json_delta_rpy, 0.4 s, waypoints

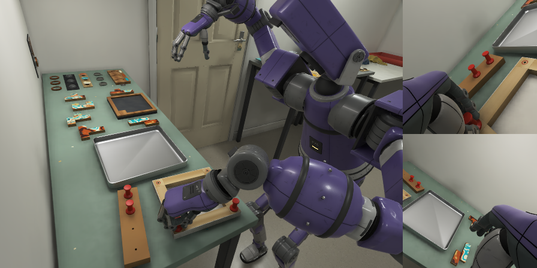R 372 -362 278, 0 0 -100, 100 0 0, 96, tips 15 -12 123, 21 106 124, 4 106 125, -13 107 122. L 629 62 37, 4 -5 -100, -88 48 -6, 6, tips 14 -35 124, 24 -55 125, 6 -57 125, -10 -43 56. Base. Camera 794 345 481, -49 -69 -53, -85 52 10

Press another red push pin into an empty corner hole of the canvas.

{"right": {"position": {"x": 0.0, "y": 0.1, "z": -0.2}, "thumb": {"thumb_x": 0.0, "thumb_y": 0.1, "thumb_z": 0.0}}, "left": {"position": {"x": 0.7, "y": 0.1, "z": 12.9}, "grip": 0.38, "thumb": {"thumb_x": 0.4, "thumb_y": 14.6, "thumb_z": 0.6}, "index": {"index_x": 0.0, "index_y": -16.9, "index_z": 0.0}, "middle": {"middle_x": 0.0, "middle_y": -15.4, "middle_z": -0.1}, "ring": {"ring_x": 0.0, "ring_y": 1.0, "ring_z": 4.5}}}
